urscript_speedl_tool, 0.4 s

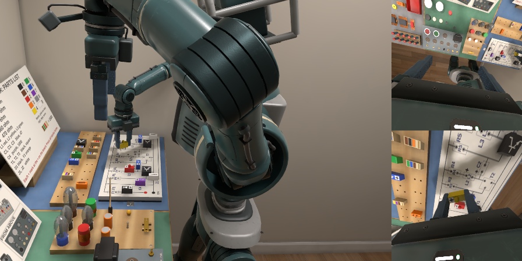R -209 617 1026, 0 100 1, 81 -1 59, 35. L -139 222 519, 0 100 0, -13 0 99, 110. Base. Camera 724, 6 45 89, 99 -13 0

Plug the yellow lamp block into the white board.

speedl(in_tool([0.040, 0.090, 0.078, 0.02, -0.02, 1.06]), a=5) # right
rq_move(255) # right
speedl(in_tool([0.000, 0.000, 0.000, 0.00, 0.00, 0.00]), a=5) # left
rq_move(0) # left
set_base([0.000, 0.000, 0.000])
